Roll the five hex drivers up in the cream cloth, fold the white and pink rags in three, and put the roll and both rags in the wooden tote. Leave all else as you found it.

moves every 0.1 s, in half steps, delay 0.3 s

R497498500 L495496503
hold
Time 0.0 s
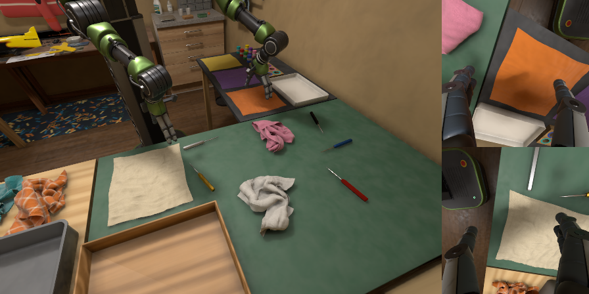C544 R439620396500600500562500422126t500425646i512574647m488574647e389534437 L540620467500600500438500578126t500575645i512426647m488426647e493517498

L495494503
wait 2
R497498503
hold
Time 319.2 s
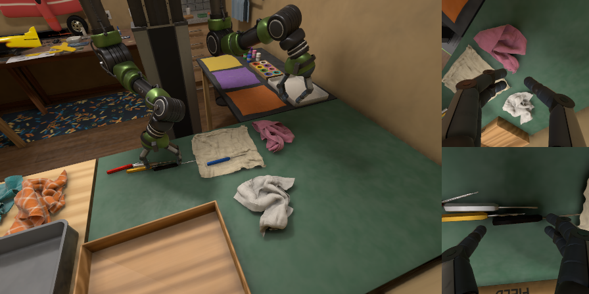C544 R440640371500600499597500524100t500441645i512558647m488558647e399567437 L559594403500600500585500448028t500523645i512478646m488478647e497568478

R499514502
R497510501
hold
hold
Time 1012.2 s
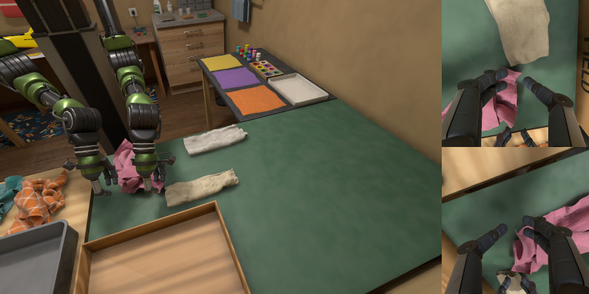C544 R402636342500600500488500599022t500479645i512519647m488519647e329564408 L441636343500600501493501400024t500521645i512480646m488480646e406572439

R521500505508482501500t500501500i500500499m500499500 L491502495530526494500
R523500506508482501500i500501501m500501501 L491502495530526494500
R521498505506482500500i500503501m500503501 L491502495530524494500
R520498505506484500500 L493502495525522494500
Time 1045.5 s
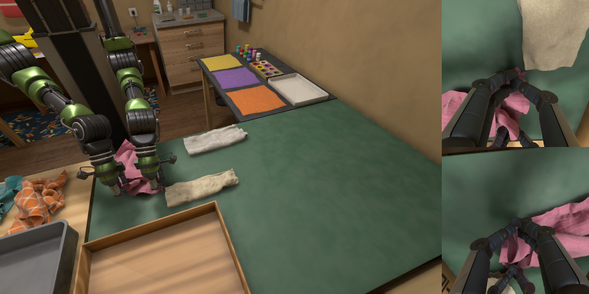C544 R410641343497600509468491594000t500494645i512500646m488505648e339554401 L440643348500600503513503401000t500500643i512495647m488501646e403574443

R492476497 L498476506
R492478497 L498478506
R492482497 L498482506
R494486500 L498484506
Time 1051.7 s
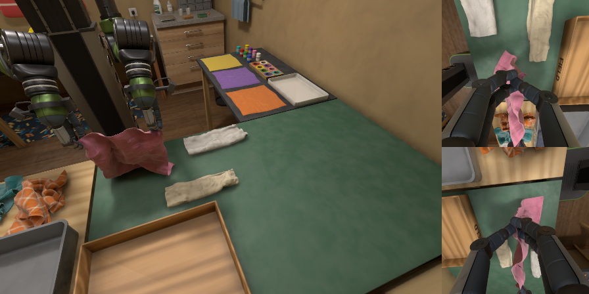C544 R398590346500600501468499595000t500494645i512500646m488505648e323552411 L448590363500600500519500402000t500500643i512495647m488501646e403561451

R497492501 L497492501
R497484501 L499484502
R497472501 L501472503
R496464501 L501464503
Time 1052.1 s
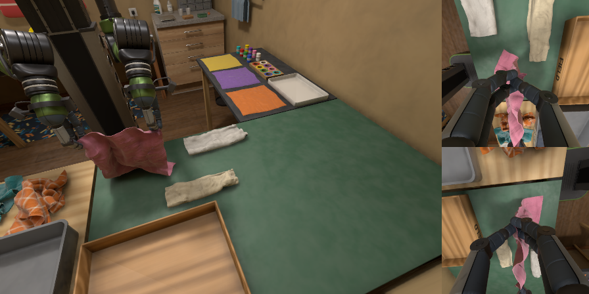C544 R398590346500600501468499595000t500494645i512500646m488505648e323552411 L448590363500600500519500402000t500500643i512495647m488501646e403561451

R496458501 L503458503
R496456501498500499500 L503456503
R495456502 L503454503
R495458502 L503454503
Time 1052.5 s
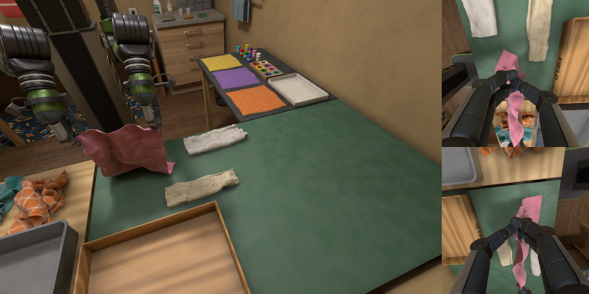C544 R398586346500600501468499595000t500494645i512500646m488505648e323552411 L448586363500600500519500402000t500500643i512495647m488501646e403560450

R495458502 L503456503
R496458501 L503456503
R496456501 L503456503
R496456501 L501456503
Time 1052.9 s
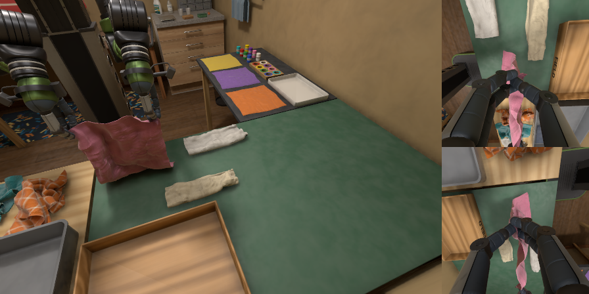C544 R398579346501600500468500595000t500494645i512500646m488505648e324551410 L449579363500600500519500402000t500500643i512495647m488501646e405559448

R496456501 L501456503
R496456501499502502500 L501456503
R496456501 L503456503
R497456501 L502458505
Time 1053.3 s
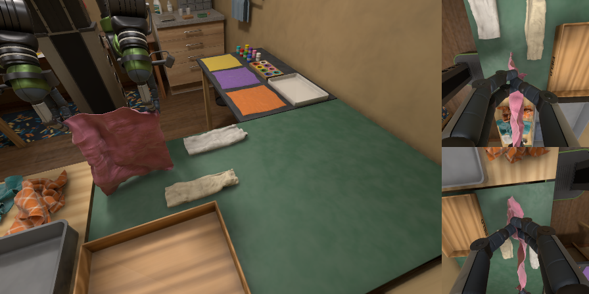C544 R397573346500600500468500595000t500494645i512500646m488505648e326550409 L450573363500600500519500402000t500500643i512495647m488502646e407558445

R497462503 L503462503
R495470502 L501470503
R495482502 L499480502500502500500
hold
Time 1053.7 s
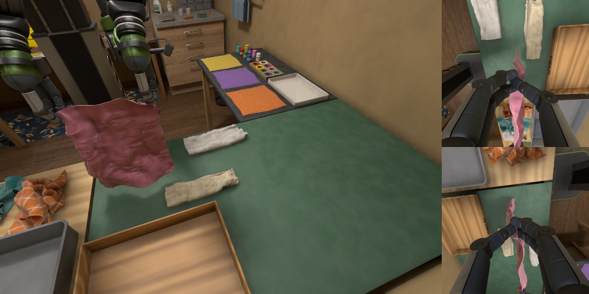C544 R397566346500600500469500595000t500494645i512500646m488505648e328548408 L451566364500600500519500402000t500500643i512495647m488502646e409557443

hold
hold
hold
hold
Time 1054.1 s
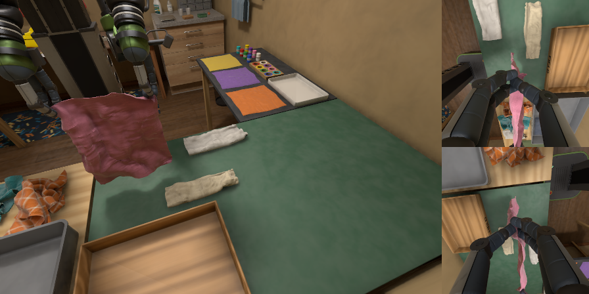C544 R397562346500600500469500595000t500494645i512500646m488505648e329547407 L451562364500600500518500402000t500500643i512495647m488502646e410556441

hold
hold
hold
hold
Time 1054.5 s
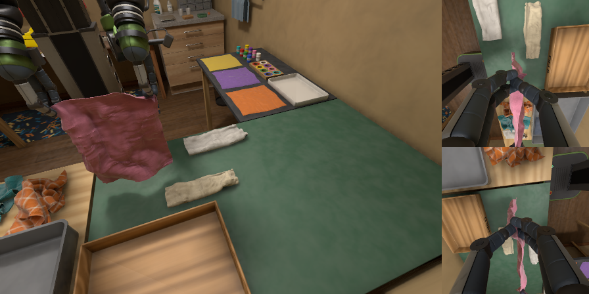C544 R397562346499600500469500595000t500494645i512500646m488505648e329547407 L451562364500600500518500402000t500500643i512495647m488502646e410556441

hold
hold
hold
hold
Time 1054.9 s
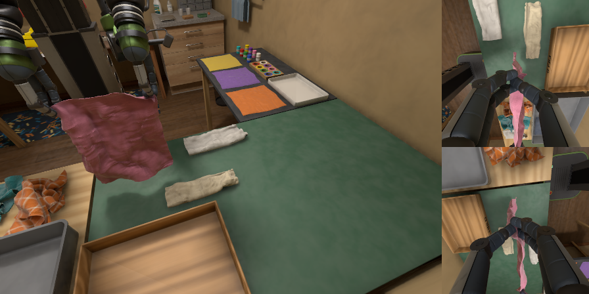C544 R397562346499600500469500595000t500494645i512500646m488505648e329547407 L451562364500600500518500402000t500500643i512495647m488502646e410556441

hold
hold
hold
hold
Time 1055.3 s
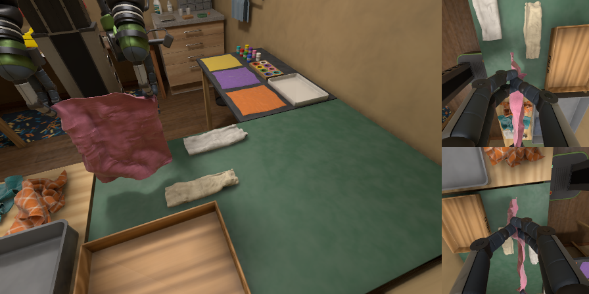C544 R397562346499600500469500595000t500494645i512500646m488505648e329547407 L451562364500600500518500402000t500500643i512495647m488502646e410556441

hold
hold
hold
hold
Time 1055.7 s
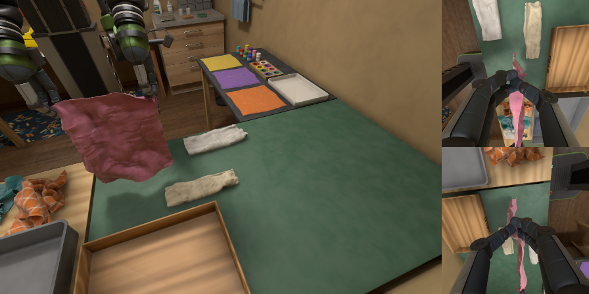C544 R397562346499600500469500595000t500494645i512500646m488505648e329547407 L451562364500600500518500402000t500500643i512495647m488502646e410556441

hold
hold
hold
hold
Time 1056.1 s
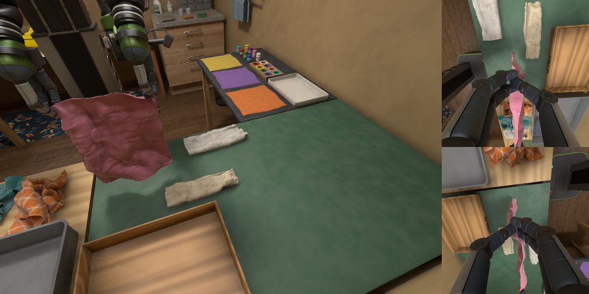C544 R397562346499600500469500595000t500494645i512500646m488505648e329547407 L451562364500600500518500402000t500500643i512495647m488502646e410556441

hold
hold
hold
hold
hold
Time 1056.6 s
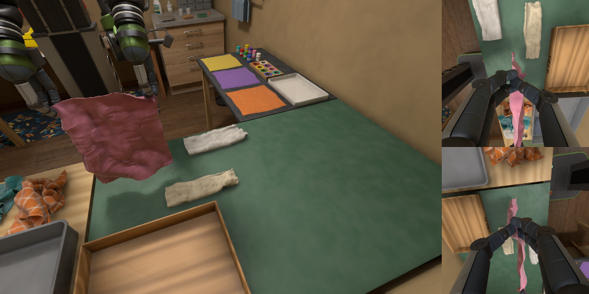C544 R397562346499600500469500595000t500494645i512500646m488505648e329547407 L451562364500600500518500402000t500500643i512495647m488502646e410556441

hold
R499500497497500497500 L496502499499500497500
R500502494 L498508493497500497500
R503506486492500497500 L500514487492500497500
R502508482492500497500 L504518482491500497500
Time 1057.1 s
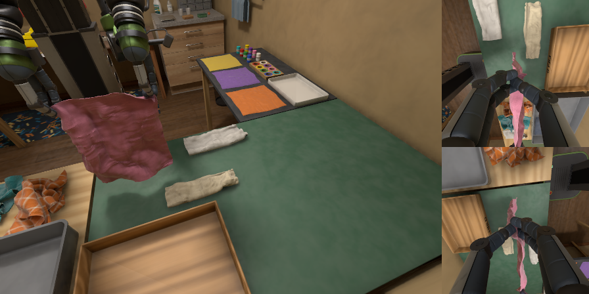C544 R397562346500600500469500595000t500494645i512500646m488505648e329547407 L451562364500600500518500402000t500500643i512495647m488502646e410556441

R503512480491500497500 L505522480491500497500
R505512479491500497500 L505522479491500497500
R505512479489500496500 L505524479489502496500
R505510479489500496500 L505524479489502496500
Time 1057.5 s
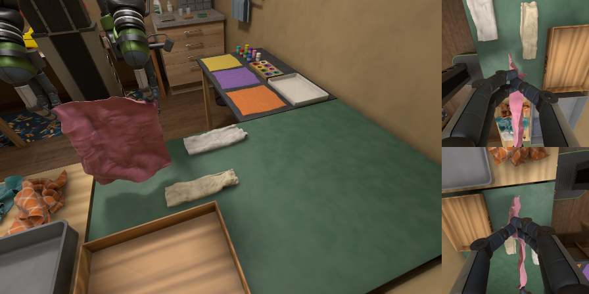C544 R398563343501600496469504595000t500495645i512500646m488505648e329547407 L452565361501600496518496402000t500500643i512495647m488502646e409556442

R504512478489500496500 L505522479489502496500
R504512478491500497500 L504522478489500496500
R504512478491500497500 L504524478489500496500
R504510476489500496500 L504524478489500496500
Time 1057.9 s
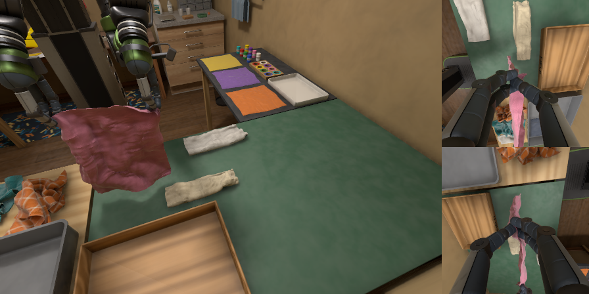C544 R399565339503599490469510594000t500495645i512500646m488505648e328548407 L453569357503600491517490402000t500500643i512495647m488502646e408557443

R506512477489500496500 L505524479491500497500
R505512479489500496500 L505522479491500497500
R503514484491500497500 L504522482491500497500
R500514489492500497500 L502522488491502497500
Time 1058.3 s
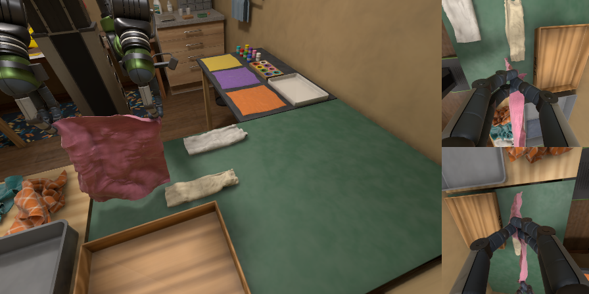C544 R400567335505599485469516594000t500495645i512500646m488505648e327548407 L455573353505599485516484403000t500500643i512495647m488502646e407558445

R499516497494500498500 L499522497
R496518505494500498500 L496520505494500498500
R494520511495500496500 L494522511494500498500
R493522513 L493520513
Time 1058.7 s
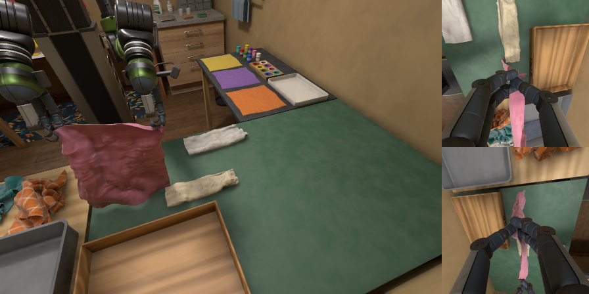C544 R401570332506598480469521593000t500495645i512500646m488505648e327549408 L456577350506598480516479403000t500500643i512495647m488502646e407559446

R492520516496500499500 L492520516
R491518518 L491518518498500499500
R489518526 L491516525
R487514530 L490514528
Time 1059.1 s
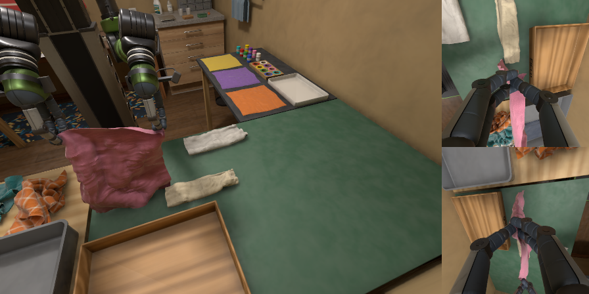C544 R401574333508597477470524592000t500495645i512500646m488505648e325551410 L455581351507597477515476404000t500500643i512495647m488502646e405560449

R486512533 L489512532
R485514535 L486512533
R485516535 L486516533
R485520535502500501500 L486518533502500501500
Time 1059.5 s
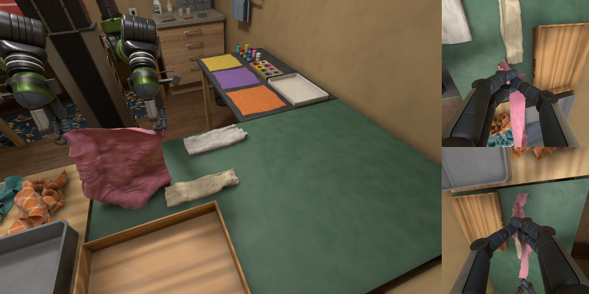C544 R400576337507597476470525592000t500495645i512500646m488505648e322553413 L454584355507597477515476404000t500500643i512495647m488502646e403561453

R485524535504500501500 L486524533504500501500
R485526535506500502500 L487526531506500502500
R485530535506500502500 L487530531506500500500
R487530538506500500500 L489530532506500500500
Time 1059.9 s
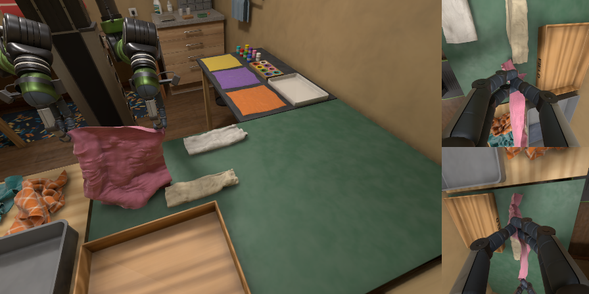C544 R398579343507597477470524592000t500495645i512500646m488505648e319555416 L452587360507597477515476404000t500500643i512495647m488502646e400563458

R487532538506500500500 L488530534506500502500
R487532538506500500500 L486530533506500502500
R485532537506500502500 L486530533506500502500
R485532537506500502500 L486532533506500502500
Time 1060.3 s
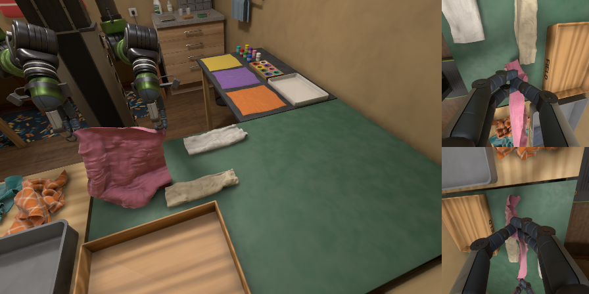C544 R396585349506598480469521593000t500495645i512500646m488505648e316557419 L451592366507598480515480403000t500500643i512495647m488502646e397563462

R485532535506500502500 L488532534506500502500
R485534535508500503500 L488532534506500502500
R485534535508500503500 L488532534508500503500
R487534536508500503500 L486532533508500501500
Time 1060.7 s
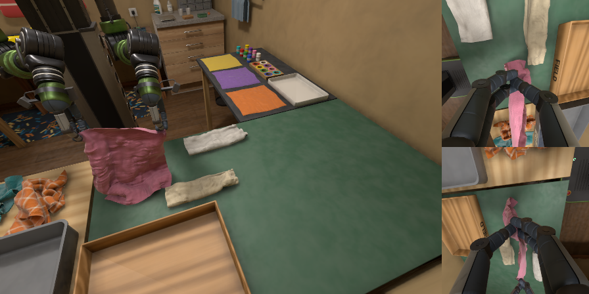C544 R394590355506598483469518593000t500495645i512500646m488505648e313559422 L449597371505598483516483403000t500500643i512495647m488502646e395564466

R487534538508500503500 L486532533508500501500
R485534537 L486532533506500502500
R485534537506500502500 L488532534506500502500
R485534535506500500500 L488532534506500502500
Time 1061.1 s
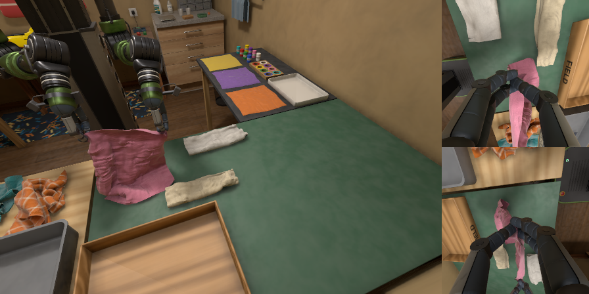C544 R392596360504599487469513594000t500495645i512500646m488505648e310560424 L447603376504599488516487402000t500500643i512495647m488502646e392564469

R487534536508500501500 L488532534508500503500
R488532534508500503500 L489530532508500503500
R487528530506500502500 L488526528
R489522524504500501500 L490520522504500501500
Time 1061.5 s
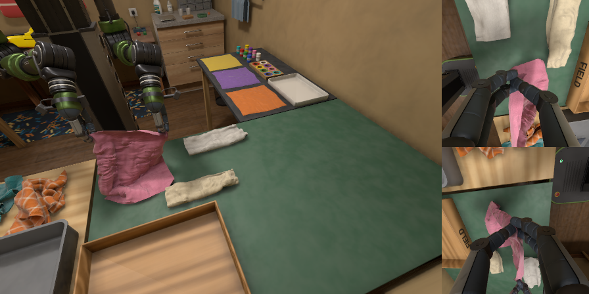C544 R390602366503600491469510595000t500495645i512500646m488505648e307561427 L445608382503600491516491402000t500500643i512495647m488502646e390565473

R492514516 L493512514
hold
hold
hold
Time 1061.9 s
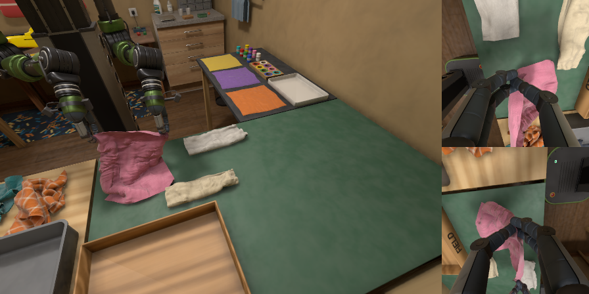C544 R388606371502600494469506595000t500495645i512500646m488505648e305562428 L444612386502600494516494401000t500500643i512495647m488502646e388565475

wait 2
R495504507502500501500 L495504507503500499500
R493510513 L496510511
R492520523504500501500 L493518519504500501500
R490526528504500501500 L491522525504500501500
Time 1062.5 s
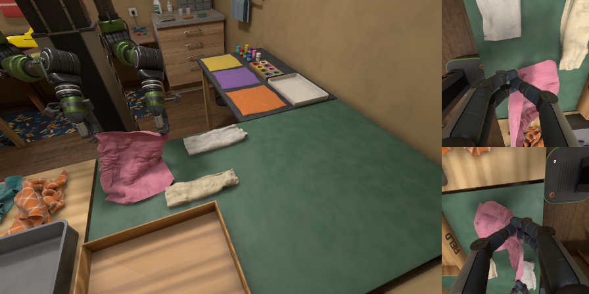C544 R388607371502600494469506595000t500495645i512500646m488505648e304562429 L443613387501600494516494401000t500500643i512495647m488502646e388565476

R489530532506500502500 L487526530506500502500
R486532533506500502500 L487528530506500502500
R486532533506500500500 L487530531506500502500
R486534533506500500500 L489530530506500502500
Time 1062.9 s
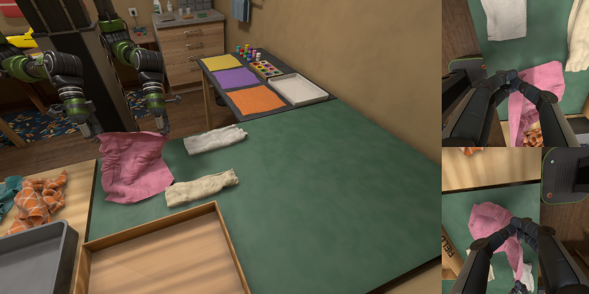C544 R387610375501600496469504595000t500495645i512500646m488505648e303562430 L443616390501600497516497401000t500500643i512495647m488502646e387564477

R486534533506500502500 L489530530506500502500
R488532534506500502500 L489528530506500502500
R488532534506500502500 L489530532506500502500
R487532536508500503500 L489530532506500500500
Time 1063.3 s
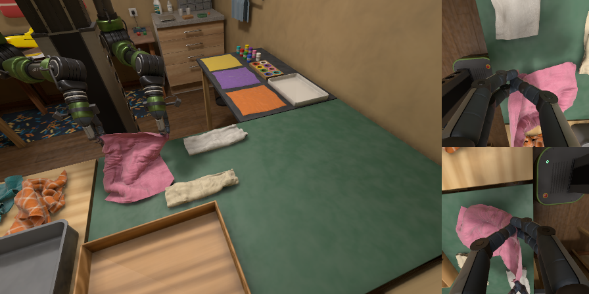C544 R385616380500600499469501595000t500495645i512500646m488505648e300563431 L441621395500600500516500401000t500500643i512495647m488502646e385564480

R485532535 L489528532506500500500
R485532535506500502500 L487526530
R485530535506500500500 L487524531506500502500
R487530536506500500500 L487522531
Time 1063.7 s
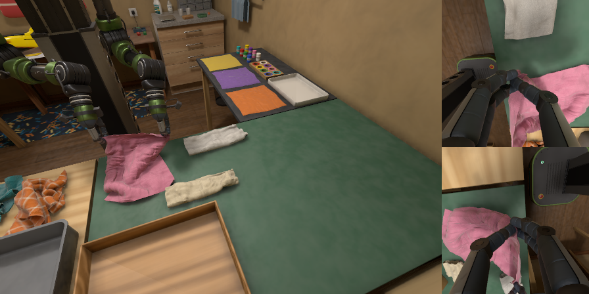C544 R383622386499600503469497595000t500495645i512500646m488505648e299563433 L439626400499600503516504401000t500500643i512495647m488502646e383564482

R487528536 L489520532506500502500
R487528536504500501500 L489520532
R487528536506500502500 L489520532506500502500
R487528536 L488520534
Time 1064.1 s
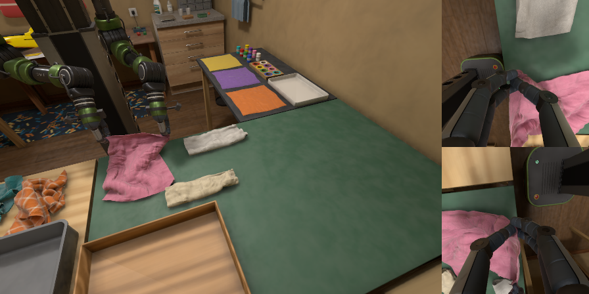C544 R381627391498600506469493595000t500495645i512500646m488505648e296564434 L437631405498600506516506401000t500500643i512495647m488502646e381564484

R487528536506500502500 L489520532506500502500
R485530535506500502500 L489520532
R485530535 L487522531506500502500
R486528533504500501500 L487520531
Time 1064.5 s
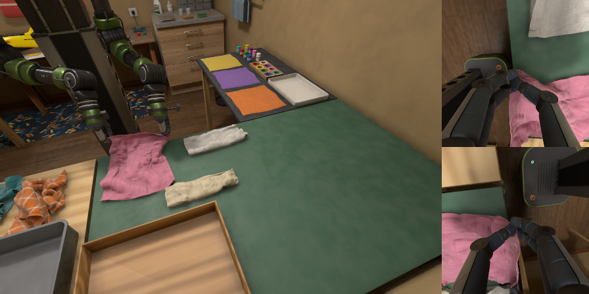C544 R380632397497600509469491595000t500495645i512500646m488505648e294564435 L436634410497600509516509402000t500500643i512495647m488502646e379563486

R489524530504500501500 L490518528504500501500
R491518525 L492512523
L495508515
hold
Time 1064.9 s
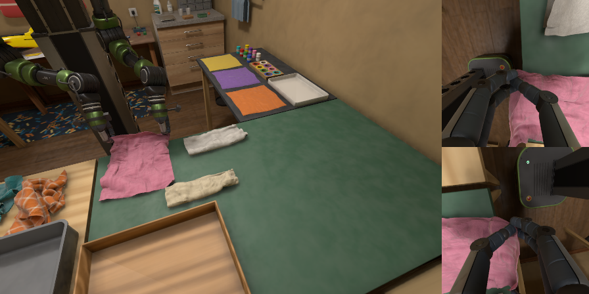C544 R378637403496599511469488594000t500495645i512500646m488505648e293564436 L434638415496599512516512402000t500500643i512495647m488502646e377563488

hold
hold
hold
hold
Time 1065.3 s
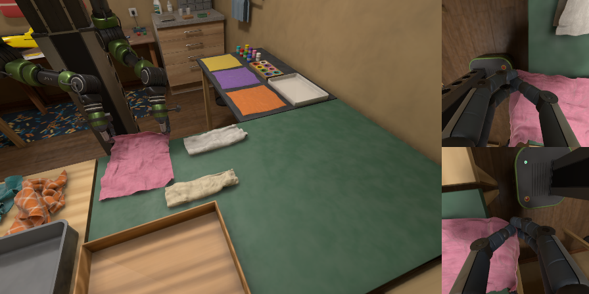C544 R377638405496599512469487594000t500495645i512500646m488505648e292564436 L433639417496599512516513402000t500500643i512495647m488502646e375562489

R499500502
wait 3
L497498503
R497498503502500501500 L496498505502500501500
R496498505 L495498509
R495498507 L493496513
R495498509502500501500 L491496514502500501500
R493496508 L491496514
